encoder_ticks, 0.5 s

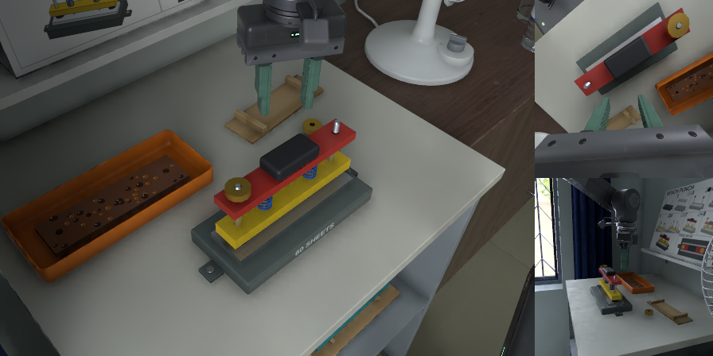R joints -9 27 88 0 65 51, 523 9 153, 0 1 -100, 68 74 1, 44. Torso joints 427. Camera 273 478 576, 34 -59 -73, -85 -53 3
1945,2356,3046,2052,2787,2633,44,427

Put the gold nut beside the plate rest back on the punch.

2089,2435,3037,2048,2718,1826,44,427
